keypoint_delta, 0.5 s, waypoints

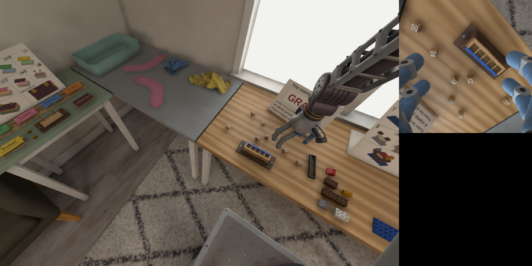R 356 534 335, 0 100 0, -98 0 -18, 94, tips 18 -56 147, 18 55 147, -18 55 147, -18 -55 147. Base. Camera 749, 0 82 57, 100 0 0

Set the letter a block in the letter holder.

R497556495505499501496499500t500500500i500501500m500501500r500499500 B500500500
